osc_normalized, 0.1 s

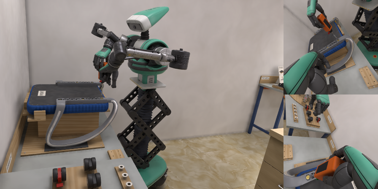R 346 150 462, 4 -1 -100, 70 71 2, 36, tips 15 17 125, 22 68 126, 5 69 126, -12 60 121, -27 63 110. L 366 446 436, 1 0 -100, -16 99 -1, 13, tips 17 -27 106, 17 -66 107, 6 -43 74, -10 -41 65, -21 -39 59. Base. Camera 622 1466 739, -37 -88 -30, -93 36 10

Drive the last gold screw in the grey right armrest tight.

[0.000, 0.000, 0.000, 0.000, 0.000, 0.000, 0.56, 0.000, 0.000, 0.000, 0.000, 0.000, 0.000, 0.000, 0.000, 0.000, 0.006, -0.009, 0.000, 0.000, 0.000, 0.000, 0.000, 0.000, 0.000, 0.000, 0.000, 0.000, 0.73, 0.000, 0.000, 0.000, 0.000, 0.000, 0.000, 0.000, 0.000, 0.000, 0.000, 0.000, 0.000, 0.000, 0.000, 0.000, 0.000, 0.000, 0.000]
